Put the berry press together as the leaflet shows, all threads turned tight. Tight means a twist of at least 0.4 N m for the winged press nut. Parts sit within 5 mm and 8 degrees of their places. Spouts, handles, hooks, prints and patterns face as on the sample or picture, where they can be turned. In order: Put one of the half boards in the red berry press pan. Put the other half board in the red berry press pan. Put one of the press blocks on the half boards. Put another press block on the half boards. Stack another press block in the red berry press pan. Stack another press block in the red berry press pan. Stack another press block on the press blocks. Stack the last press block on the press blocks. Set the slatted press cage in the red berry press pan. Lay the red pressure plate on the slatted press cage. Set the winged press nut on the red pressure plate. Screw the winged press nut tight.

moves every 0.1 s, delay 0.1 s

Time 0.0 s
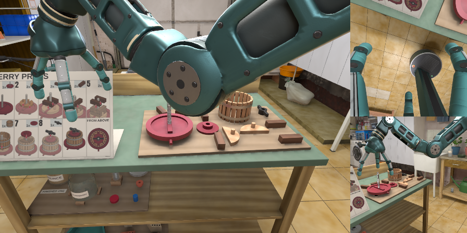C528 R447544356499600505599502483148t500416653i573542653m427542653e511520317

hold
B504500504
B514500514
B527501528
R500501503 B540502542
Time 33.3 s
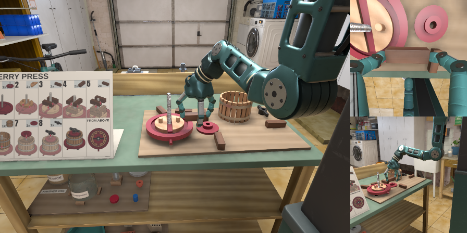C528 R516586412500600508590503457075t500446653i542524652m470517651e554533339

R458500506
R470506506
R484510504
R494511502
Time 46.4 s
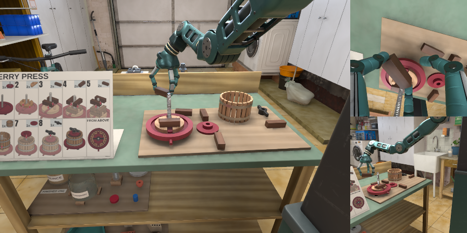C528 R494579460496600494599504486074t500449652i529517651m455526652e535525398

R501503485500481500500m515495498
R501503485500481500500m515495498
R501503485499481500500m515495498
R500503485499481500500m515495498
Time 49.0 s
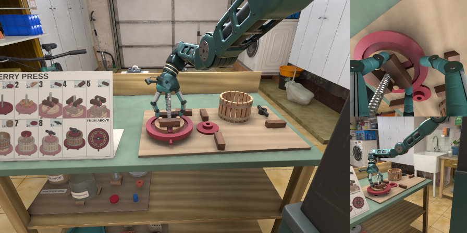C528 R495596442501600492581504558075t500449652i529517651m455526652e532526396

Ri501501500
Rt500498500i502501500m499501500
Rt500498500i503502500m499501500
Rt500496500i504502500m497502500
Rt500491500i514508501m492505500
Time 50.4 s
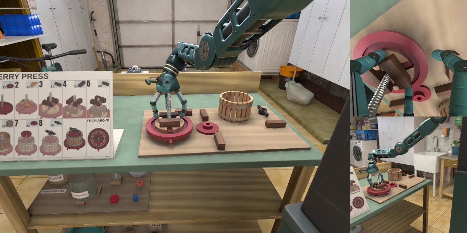C528 R495596442501600492581504558103t500440653i551530653m448530653e532527396

R501481498502501501500
R502478496504502502500t500499500
R504482492508503504500
R506489488511503506500
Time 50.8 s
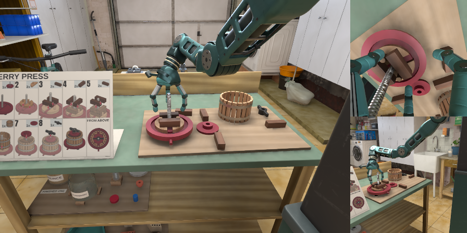C528 R496587441497600499583503556105t500439653i552530653m447530653e535535389

R508495484514504507500
R509498484515505508500
R509498482515506508500
R507497479515506508500
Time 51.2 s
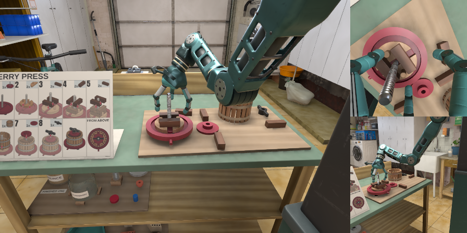C528 R500586434486597521586502550105t500439653i552530653m447530653e543549371

R506496474515507509500
R506495471515508509500
R506494465513509507500
R507493460510509506500
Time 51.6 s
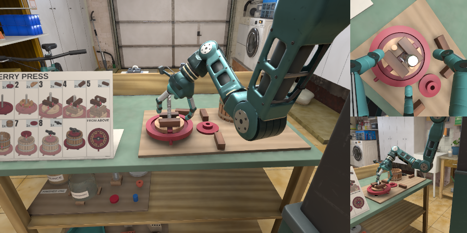C528 R503583422478588543591504540105t500439653i552530653m447530653e552557346

R511492457505510506500
R515492457499511505500
R520496465491511502500
R526500476486509501500
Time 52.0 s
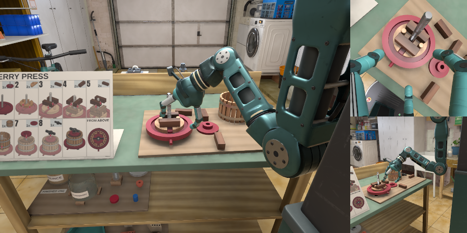C528 R510580404479587545596510525105t500439653i552530653m447530653e559558325

R533505490484508501500
R538509501483506501500
R542512510482505500500
R543515515482504500500
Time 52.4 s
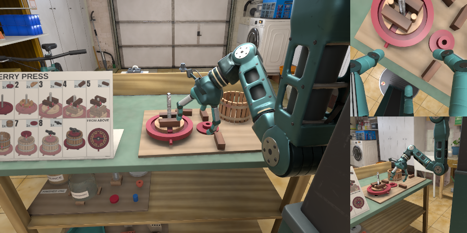C528 R526584403482595524598516512105t500439653i552530653m447530653e556558330

R535518514483503500500
R525519511485502499500
R513517506488501498500
R504513502492501498500
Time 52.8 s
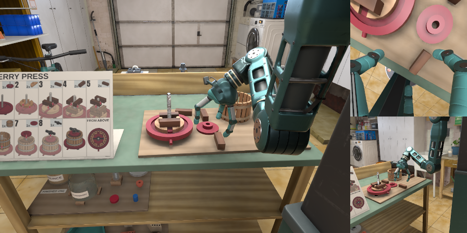C528 R537592407483598503598517505105t500439653i552530653m447530653e557558344

hold
R500501500499500499500
R500500500
hold
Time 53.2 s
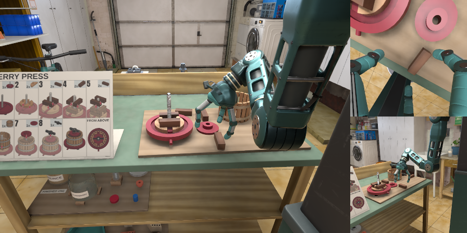C528 R537593407485599499599515504105t500439653i552530653m447530653e557558345

R500501500
R500505500
R499510500
R498516501
R498521501t500503500i498499500m502499500
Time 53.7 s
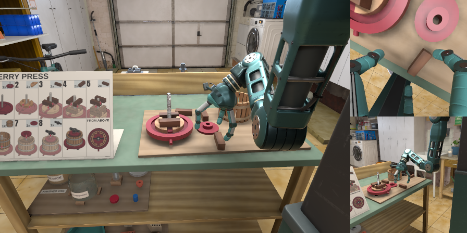C528 R537596407485599499599515504105t500439653i552530653m447530653e557558344

R499521501t500509500i493496500m507496500
R499518500t500512500i490494500m510494500
R499512500i490494500m510494500
R499506500t500506500i496498500m504498500
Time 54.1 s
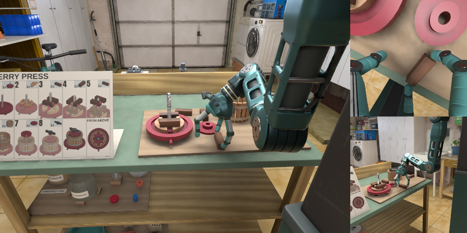C528 R537605407485599499599515504089t500449653i546527653m454527653e557558343

R499503500t500504500i501500500m499500500
Rt500500499i498499500m502499500
R500502500500501501500t500503499i493496499m507496499
Rt500506499i488493499m512493499
